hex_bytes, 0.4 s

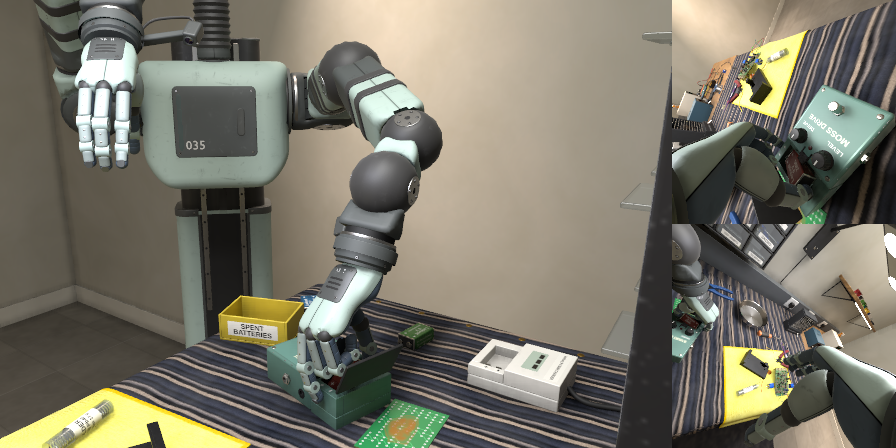R -219 83 589, 0 100 0, 17 0 -99, 81, tips 13 -10 103, 18 89 104, 3 90 105, -11 90 102. L 6 307 527, 22 97 1, 77 -18 62, 37, tips 12 -6 104, 13 -75 105, 5 -36 62, -8 -34 55. Camera 348, 0 26 96, 100 0 0

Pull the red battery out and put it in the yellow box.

7F78078048008008000008008008008008008008008008008008008008368B780B717869664C3580971F7EA80C8D87DA8008017CB8007FE7DF
